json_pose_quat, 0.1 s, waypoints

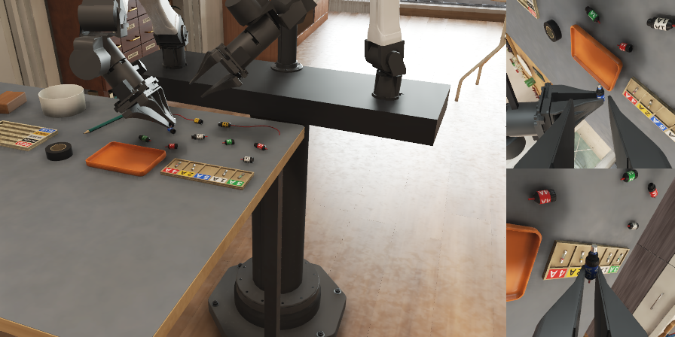R 457 -57 887, -8 62 -78, -35 71 61, 11. L 369 -34 934, 59 -54 -59, -20 61 -76, 34. Camera 1266 514 1311, -79 -38 -48, -42 91 -1
{"right": {"position": [0.457, -0.057, 0.887], "rotation": [0.022, -0.182, 0.925, 0.333], "gripper": 0.011}, "left": {"position": [0.369, -0.034, 0.934], "rotation": [0.244, -0.224, 0.864, -0.378], "gripper": 0.034}}

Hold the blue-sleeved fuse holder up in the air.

{"right": {"position": [0.458, -0.059, 0.895], "rotation": [-0.016, -0.117, 0.919, 0.375], "gripper": 0.001}, "left": {"position": [0.389, -0.054, 0.932], "rotation": [0.248, -0.219, 0.863, -0.381]}}
